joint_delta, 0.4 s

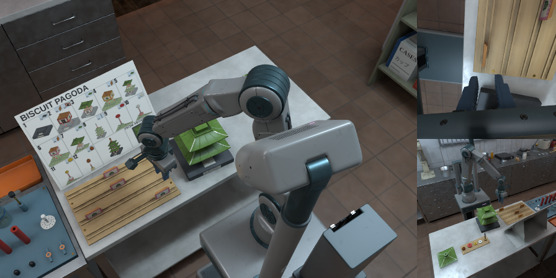R joints -3 14 38 123 -12 47 125, 370 229 129, 0 -1 -100, 98 22 0, 24. Torso joints 483. Base. Camera -240 425 1195, 49 -30 -82, -53 -85 -1

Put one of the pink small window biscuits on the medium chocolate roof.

R413569441527437408698500 B500500500
